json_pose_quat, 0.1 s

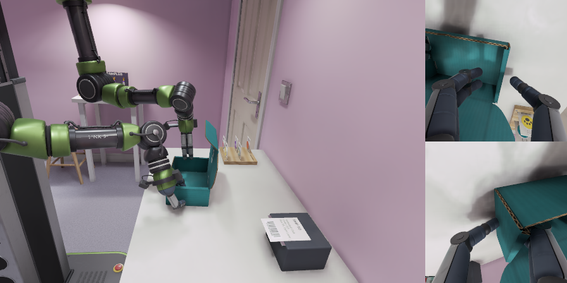R 455 -103 840, 42 24 -87, 2 96 27, 3, tips 0 -2 141, 12 17 145, -12 18 145. L 471 109 907, 10 -13 -99, 2 99 -13, 47, tips 0 33 146, 12 -32 147, -12 -32 146. Base. Camera 455 -700 1304, 12 91 -39, 99 -10 7
{"right": {"position": [0.455, -0.103, 0.840], "rotation": [0.214, 0.037, 0.968, 0.130], "gripper": 0.003, "thumb": [0.000, -0.002, 0.141], "index": [0.012, 0.017, 0.145], "middle": [-0.012, 0.018, 0.145]}, "left": {"position": [0.471, 0.109, 0.907], "rotation": [0.051, 0.008, 0.997, -0.065], "gripper": 0.047, "thumb": [0.000, 0.033, 0.146], "index": [0.012, -0.032, 0.147], "middle": [-0.012, -0.032, 0.146]}, "base": [0.000, 0.000, 0.000]}

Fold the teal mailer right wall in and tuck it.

{"right": {"rotation": [0.214, 0.038, 0.968, 0.130], "gripper": 0.000, "thumb": [0.000, 0.016, 0.131], "index": [0.012, 0.001, 0.138], "middle": [-0.012, -0.003, 0.136]}, "left": {"position": [0.472, 0.108, 0.907], "rotation": [0.052, 0.008, 0.997, -0.065], "gripper": 0.048, "thumb": [0.000, 0.033, 0.145], "index": [0.012, -0.031, 0.147]}}
